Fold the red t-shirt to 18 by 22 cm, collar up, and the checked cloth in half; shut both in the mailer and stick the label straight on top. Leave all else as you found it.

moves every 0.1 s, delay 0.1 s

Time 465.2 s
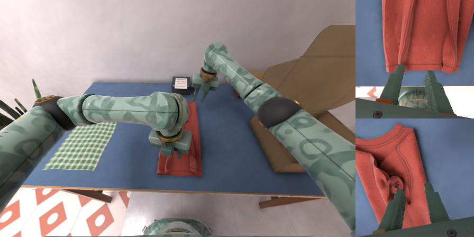C549 R527601371485599501599515496030e569558307 L498601298504600500596496474032e424557305 E500549

L495502499501516498500e493513494
L495502500501516498500e493511495
L495502500501516498500e493511495
L495502500502516498503e493511494
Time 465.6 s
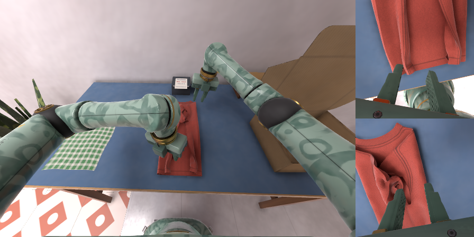C549 R527601371485599501599515496030e569558307 L496602298507600500587494452036e421562303 E500549

L495503499502516499500e494511494
L495503499502515499500
L496503499501515499500
L496503500501516498500
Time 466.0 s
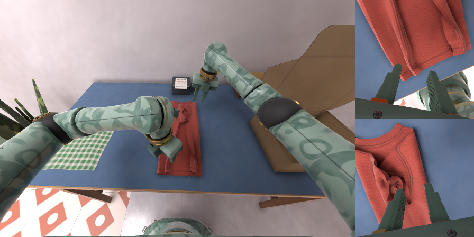C549 R527601371485599501599515496030e569558307 L494603298509600500574493433039e418567300 E500549

L496504499502516498500
L496505499502516499500
L496505499502516499500e496514492
L496506499502516499500
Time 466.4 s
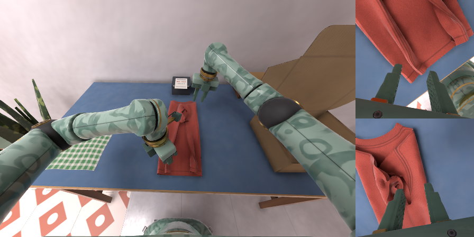C549 R527601371485599501599515496030e569558307 L492605298512599500556493418039e416571298 E500549

L496508498502515498500
L496509498502515498500
L497509498503516498500
L497509498503516499500
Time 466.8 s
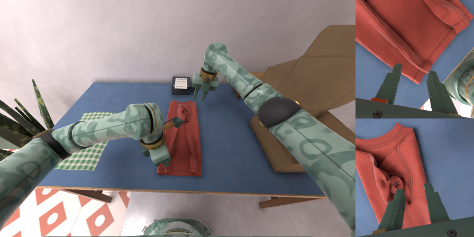C549 R527601371485599501599515496030e569558307 L490608298514599499536494407039e414577293 E500549

L497510498503516499500e498517486
L497510498502515498500e498518485
L497511498502514498500e498517485
L497510498503513499500e498514488
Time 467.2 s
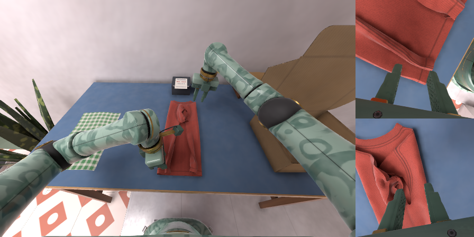C549 R527601371485599501599515496030e569558307 L489613297517599499514497401039e413584288 E500549

L498507499503510499500
L499505498502508499500
hold
L500501499
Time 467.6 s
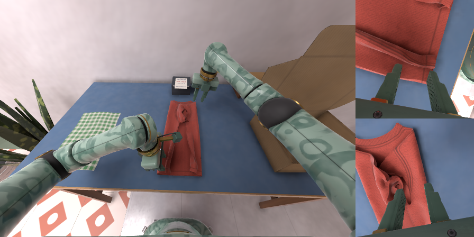C549 R527601371485599501599515496030e569558307 L488616296518598499498500400039e412589284 E500549

hold
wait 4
L501499500
hold
hold
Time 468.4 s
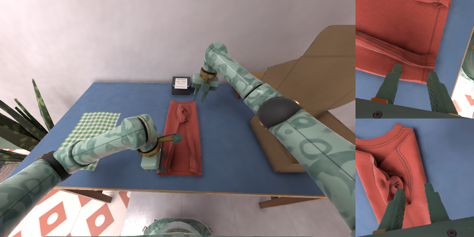C549 R527601371485599501599515496030e569558307 L488616296518598500497500400039e412589283 E500549

L500500499
hold
R500499497500498500500
R500499493501496500500
R500500488501493500500
R501500483502489500500
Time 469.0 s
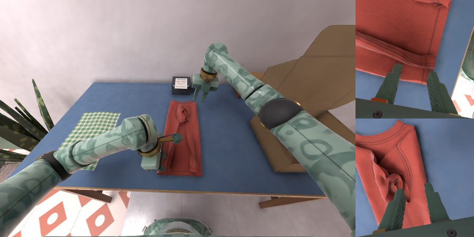C549 R527601369485599501599515500030e570559307 L489616296518598499497500400039e412589283 E500549

R500499479502487500503
R501500476502485500500
R500500475502484500500
R500501474502484500500
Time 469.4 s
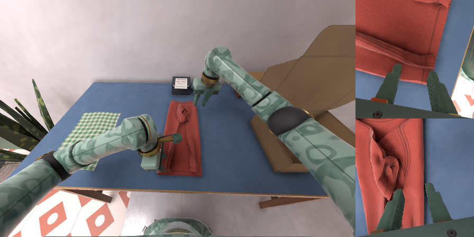C549 R527601360485599501597515520033e577563304 L489616296518598499497500400039e412589283 E500549

R499500474502484500500
R499500474502484500500
R500500474502484500504
R500501473502484500500
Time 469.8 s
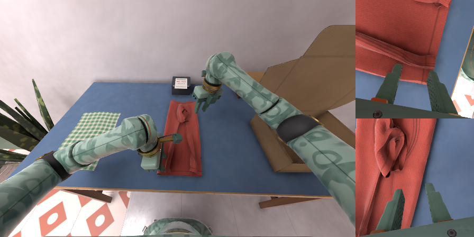C549 R527601350484599502590514542033e584567301 L489616296518598499497500400039e412589283 E500549

R499501473502484500500
R499501473502484500500e510510491
R499501473502484500500
R499501473502484500500
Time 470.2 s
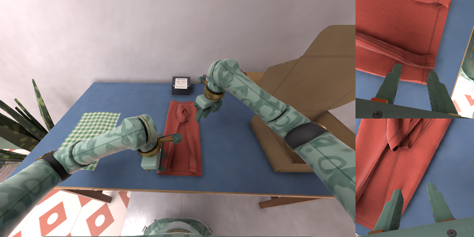C549 R527602340484599502580512559037e590571297 L488616296518598499497500400039e412589283 E500549

R499502473502484500503
R499502473502484500500
R499503473502484500500
R498505472502484500500e505510491
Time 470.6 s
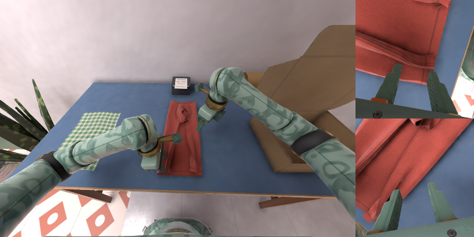C549 R526603328483599501562510578040e594574294 L489616296518598499497500400039e412589283 E500549

R497507472502484500500e503512491
R496508472503484500500e503512491
R496510472503484499500e502513490
R495512472502484500500
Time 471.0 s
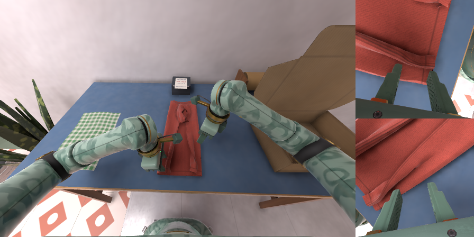C549 R525605317482598501542506591040e596578290 L489616296518598499497500400039e412589283 E500549

R494513471502484500500
R494514471503484500500
R494514472503485500500
R495514474502486500500
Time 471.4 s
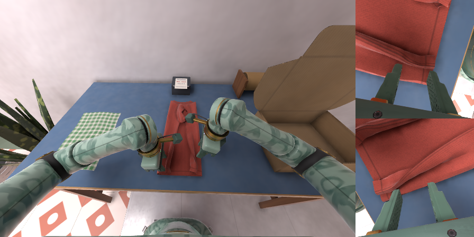C549 R523611305482598501520503598040e597584285 L488617296518598499497500400039e412589283 E500549

R495512478502488500500e496515489
R496509483501491500500e496513490
R497505489501494500500
R499502495
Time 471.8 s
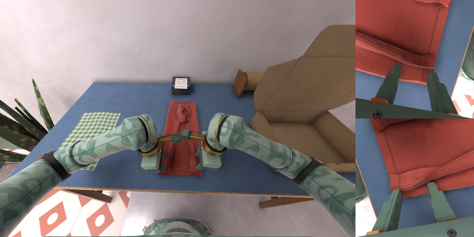C549 R521616296482598501504500600040e596590280 L489616296518598500497500400039e412589283 E500549

hold
hold
hold
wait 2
R502500500
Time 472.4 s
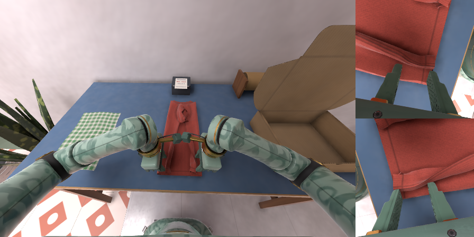C549 R521616296482598501503500600040e595591280 L488616296518598500497500400039e412589283 E500549

hold
hold
hold
hold
Re507487509
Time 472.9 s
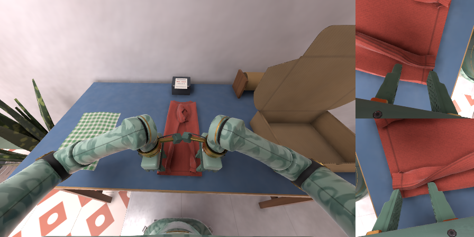C549 R521616296482598501503500600040e596591279 L489616296518598500497500400039e412589283 E500549

Re513474516
R500499499e515467519
R500499499499500500500e513465518
Re511464518
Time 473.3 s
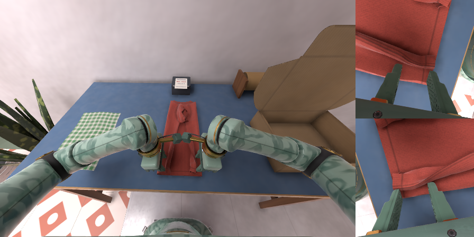C549 R521616296482598501503499600040e600583284 L488616296518598500497500400039e412589283 E500549

R499499499e509463517
Re507462516
Re504461515
Re502465513
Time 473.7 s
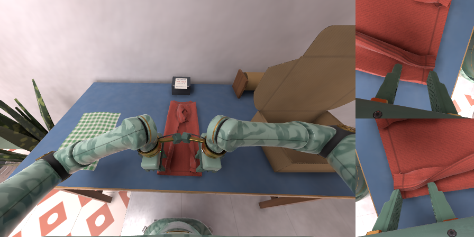C549 R521616296482598501503500600040e603568292 L488616296518598500497500400039e412589283 E500549

hold
hold
Re501497500
hold
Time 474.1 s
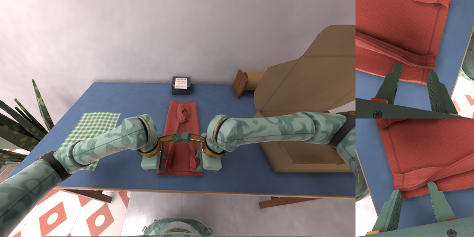C549 R521616296482598501503500600040e604559295 L489616296518598500497500400039e412589283 E500549

hold
R500506499 L500506499
R499511498 L501511499
R499514498 L501514499
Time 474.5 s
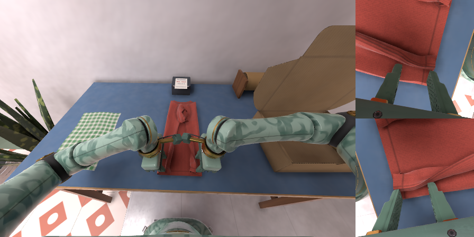C549 R521618296482598501503500600040e604559295 L489618296518598499497500400039e412590283 E500549

R499513498 L500513499
R500508498 L500508500
R500503499
hold
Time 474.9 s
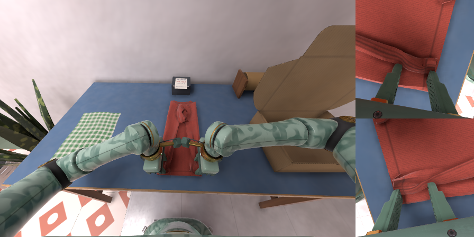C549 R521622295482598501503500600040e603562294 L489623296518598499497500400039e412593279 E500549

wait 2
L500500499
R500501500 L500501499
hold
R500502499 L500501500
L500501500
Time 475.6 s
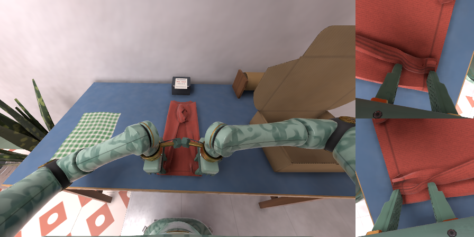C549 R521623295482598501503500600040e603563294 L489623296518598500497500400039e412594279 E500549

L500502500
R500501500
hold
R500502500500500500494 L501501500500500500495
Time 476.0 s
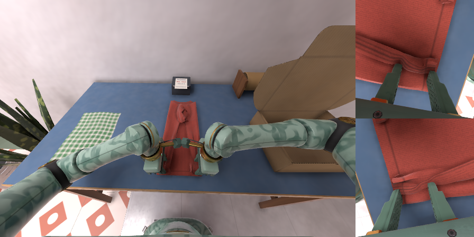C549 R521623295482598501503500600040e603563294 L489623296518598499497500400039e412594279 E500549

R500501501 L501502501
R500501502500500500490 L501501502500500500494
R500501503 L500501503
R500502503500500500493 L500502503500500500494
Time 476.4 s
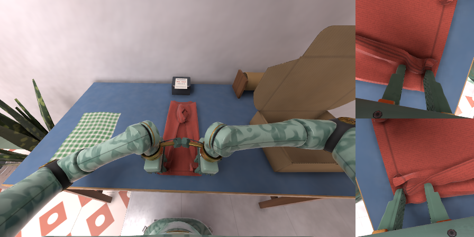C549 R521624296482598501503500600030e603563294 L489623297518598499497500400028e413594279 E500549

R500502503 L500502503
R500501503500500500494 L500501503501500500494
R500502504 L500502504
R500502503500500500493 L500502504500500500493
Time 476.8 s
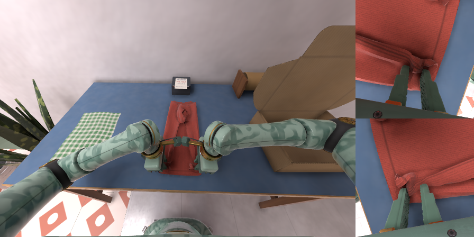C549 R521624297482598501503500600018e603563294 L489624298518598499497500400018e413594279 E500549

R500502503 L500502504
R500502503500500500496 L500502504500500501496
R500502504 L500501504
R499502504 L500502504
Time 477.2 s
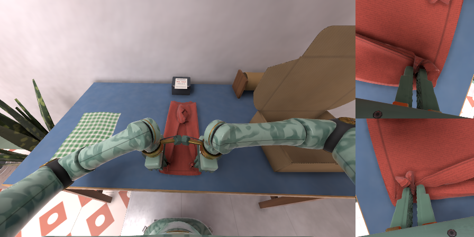C549 R521624298482598501503500600008e603563294 L489624299518598499497499400007e413594280 E500549

R499502504 L500502504501500500495
R500502504 L500501504
hold
R500502503500501500495 L500502502
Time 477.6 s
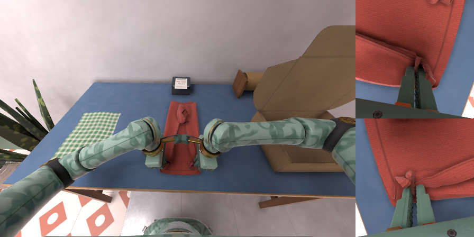C549 R521624299482598501503500600008e603563294 L489624300518598499497500400004e413593280 E500549

R500502502
hold
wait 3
R501497503 L500497503
R501492504 L500492505500501500500
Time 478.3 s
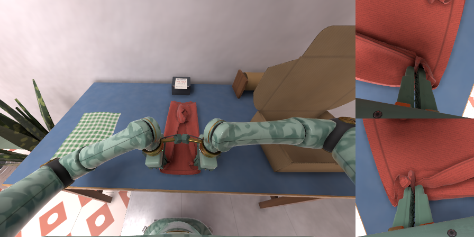C549 R521624299482598501503500600004e603563294 L489624300518598499497500400004e413593280 E500549

R501485506500500499500 L500486506
R501480507 L499481507
R501477509 L499477509
R502476512 L499476512
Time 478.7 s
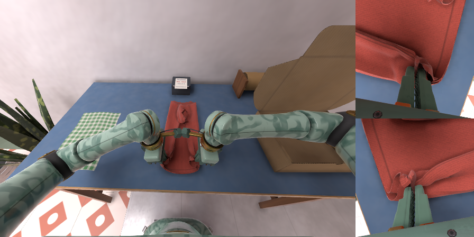C549 R521617302482598501503500600004e603559295 L489617303518598499497500400004e413589284 E500549

R501476514 L500476514501500500500e502484515
R501476515 L500477515
R500477516500499500500 L501477516
R501477518501499500500 L501477518
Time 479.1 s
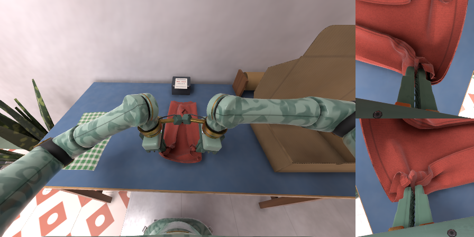C549 R522607308483598501503500600004e603552297 L489607309518598500497501400004e413581290 E500549

R500478518501500500500 L501478519501501500500
R501480519 L501480519
R500481520501500500500 L501481520501500500500
R500482521 L501482521e507489508
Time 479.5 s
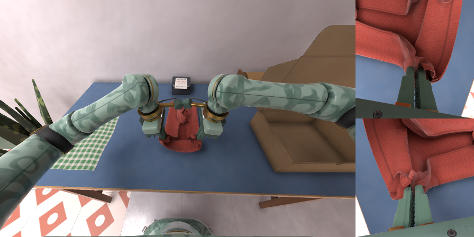C549 R522598316482598501503499600004e603546298 L489598317518598501496501400004e415573296 E500549

R501483522502500500500 L501482523501500499500
R501483524 L501483524502500499500
R501484525 L500485525
R501486526501500500500 L501487525502500500500
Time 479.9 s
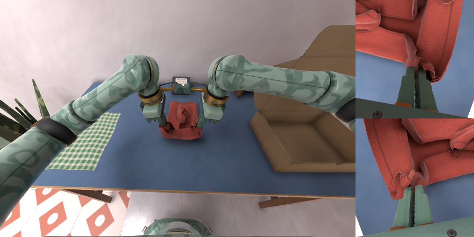C549 R522591326482598503503497600004e601542300 L489592327519598502496503400004e418568299 E500549

R501491526502500500500 L501490526502500500500
R501495526502500500500 L501494527502500500500
R501498527503500500500 L501497527503500500500e515502503
R500499526503500500500 L501499527503500500500e516504502
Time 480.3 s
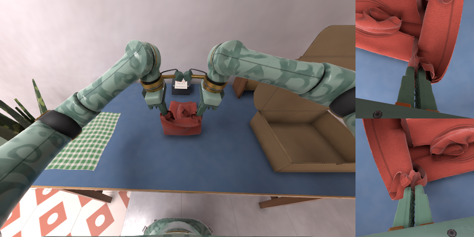C549 R523588337482598505503496600004e597540301 L490588338518598504496504400004e422565302 E500549

R501499525503501500500 L501500526503500500500e515503502
R501499523503501500500 L501499524503500500500e514502502
R501500519 L501499519503499500500
R500500514502500500500 L501500514
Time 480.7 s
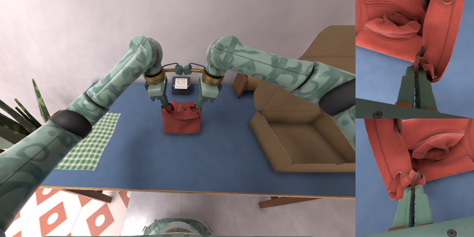C549 R523588347483598508503492600004e594541303 L490588348518598506496507400004e428566303 E500549

R500499508 L500499507502500500500
L500499502
hold
hold
